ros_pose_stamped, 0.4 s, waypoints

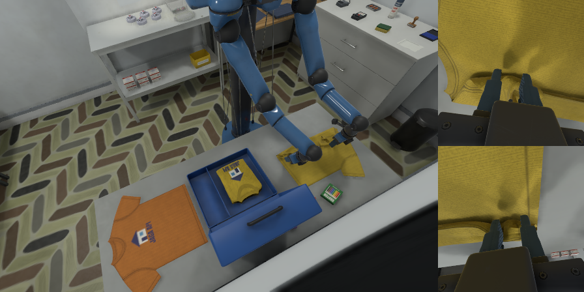R 535 -96 817, -46 2 -89, -5 -100 0, 28. L 593 179 820, -18 1 -98, -5 -100 0, 28. Base. Camera 874 -653 1823, -51 21 -83, 48 87 -8
right_pose: {position: {x: 0.5351, y: -0.0962, z: 0.8165}, orientation: {x: -0.972, y: 0.025, z: 0.235, w: 0.005}}
right_gripper: {position: 0.0279}
left_pose: {position: {x: 0.5926, y: 0.1793, z: 0.8200}, orientation: {x: -0.996, y: 0.025, z: 0.091, w: 0.004}}
left_gripper: {position: 0.0283}
base: {forward: 0.0000, left: 0.0000, turn_left: 0.000}

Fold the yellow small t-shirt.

right_pose: {position: {x: 0.5853, y: -0.0990, z: 0.8481}, orientation: {x: -1.000, y: 0.027, z: -0.002, w: -0.003}}
left_pose: {position: {x: 0.6439, y: 0.1767, z: 0.8544}, orientation: {x: -0.991, y: 0.025, z: -0.128, w: -0.004}}
base: {forward: -0.0001, left: 0.0001, turn_left: 0.000}
